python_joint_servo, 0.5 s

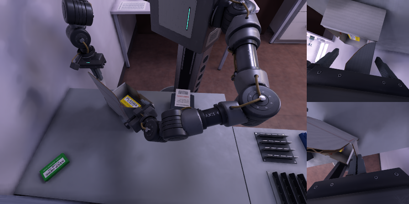R joints 116 11 -120 90 -61 25 -49, 564 -98 196, 1 8 -100, 62 -78 -5, 2. L joints 77 42 -88 85 -40 41 53, 558 128 139, -12 -88 -46, 99 -9 -9, 110. Torso joints 711. Base. Camera 721 458 701, -38 -43 -82, -70 71 -5
right.servo_j([2.021, 0.192, -2.089, 1.569, -1.057, 0.445, -0.846])
right.gripper.move(0.002)
left.servo_j([1.340, 0.729, -1.540, 1.482, -0.706, 0.710, 0.927])
left.gripper.move(0.110)
torso.move(0.711)
base.move(0.000, 0.000, 0.000)

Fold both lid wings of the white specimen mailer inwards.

right.servo_j([2.009, 0.191, -2.060, 1.605, -1.078, 0.389, -0.694])
right.gripper.move(0.000)
left.servo_j([1.336, 0.708, -1.541, 1.476, -0.689, 0.684, 0.917])
